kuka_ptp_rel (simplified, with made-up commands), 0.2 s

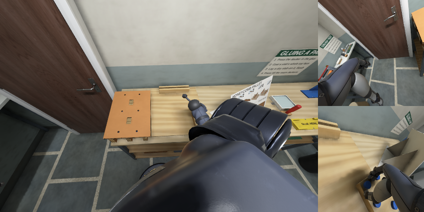R joints -21 13 26 107 -15 -83 75, 267 -528 65, 0 0 -100, -8 -100 0, 37, tips 15 20 124, 24 72 125, 6 73 126, -10 40 66, -21 39 59. L joints 41 108 -66 131 54 -33 49, 380 420 299, 0 0 -100, -100 0 0, 96, tips 15 12 123, 21 -106 124, 4 -106 125, -13 -107 122, -28 -104 102. Torso joints 916. Base. Head -38 55. Camera 107 -44 766, 45 -35 -82, -61 -79 0

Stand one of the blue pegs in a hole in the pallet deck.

R: PTP_REL {A1 0.07, A2 -0.23, A3 -0.24, A4 -0.69, A5 -0.35, A6 0.67, A7 0.34}
L: PTP_REL {A1 -0.03, A2 0.01, A3 -0.02, A4 -0.07, A5 0.05, A6 0.08, A7 -0.07}
